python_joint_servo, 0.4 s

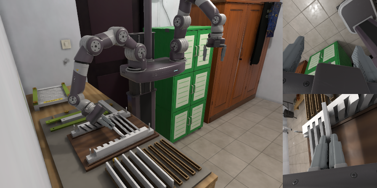R joints 83 51 38 73 -129 -65 -110, 255 -479 103, 64 49 -59, 0 -76 -64, 7. L joints 5 4 -6 133 0 49 -50, 326 209 354, 0 0 -100, -71 -70 0, 94. Torso joints 848. Base. Camera 948 -782 592, -75 53 -39, 58 81 -2
right.servo_j([1.444, 0.890, 0.655, 1.273, -2.253, -1.130, -1.915])
right.gripper.move(0.007)
left.servo_j([0.083, 0.074, -0.110, 2.326, 0.004, 0.853, -0.875])
left.gripper.move(0.094)
torso.move(0.848)
base.move(0.000, 0.000, 0.000)

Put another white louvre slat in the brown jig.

right.servo_j([1.439, 0.913, 0.692, 1.277, -2.224, -1.089, -1.973])
right.gripper.move(0.000)
